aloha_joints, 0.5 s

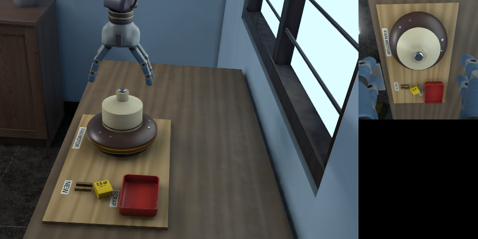R joints -54 37 77 0 65 54, 662 522 1043, 1 1 -100, 100 -1 1, 126, tips 18 -74 147, 18 74 147, -18 74 147, -18 -74 147. Torso joints 416. Camera 766 -454 1523, 5 85 -53, 100 -1 7
[-0.939, 0.641, 1.352, -0.001, 1.140, 0.946, 1.00, 0.018, -0.074, 0.147, 0.018, 0.074, 0.147, -0.018, 0.074, 0.147, -0.018, -0.074, 0.147, 0.416]

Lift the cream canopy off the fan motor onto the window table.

[-0.948, 0.740, 1.400, -0.001, 0.993, 0.952, 0.88, 0.018, -0.060, 0.149, 0.018, 0.054, 0.150, -0.018, 0.054, 0.150, -0.018, -0.054, 0.150, 0.416]
